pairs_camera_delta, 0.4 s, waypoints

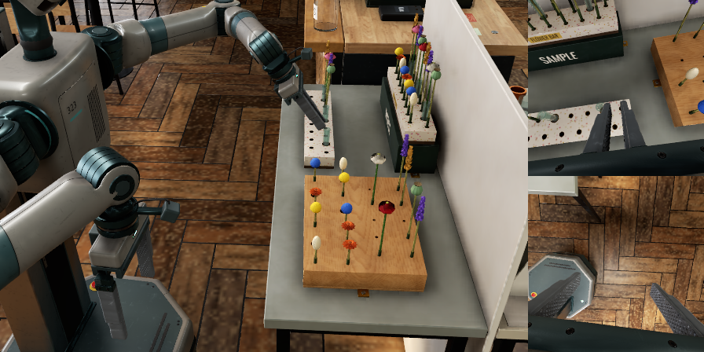R -222 210 978, 1 81 58, -17 58 -80, 128. L 153 -147 1571, 58 68 45, -7 59 -80, 17. Base. Camera 926, -1 -81 -58

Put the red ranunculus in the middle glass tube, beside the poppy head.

R: position x=+0 y=+0 z=+0 rotation rx=+0.0 ry=+0.0 rz=-0.1 | L: position x=+15 y=+83 z=-148 rotation rx=-0.6 ry=+1.9 rz=-2.7 | base forward=+0 left=+0 turn_left=+0.0
